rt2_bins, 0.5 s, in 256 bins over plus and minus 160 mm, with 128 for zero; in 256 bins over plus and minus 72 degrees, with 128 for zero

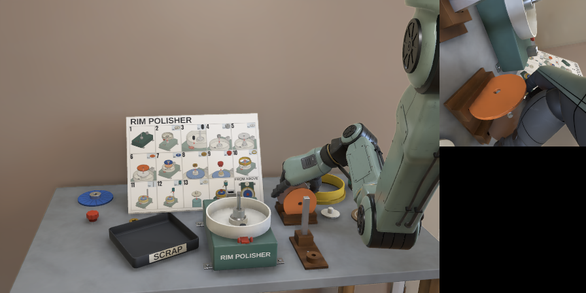R 676 -276 60, 56 -26 -79, 42 91 -1, 59, tips 19 4 149, 20 112 152, 8 52 82, -13 49 73. Base. Camera -268 572 643, 80 -50 -34, -53 -85 1

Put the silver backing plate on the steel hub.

0 128 128 132 128 128 128 157 128 128 128 128 128 128 128 129 125 128 129 126 128 128 128
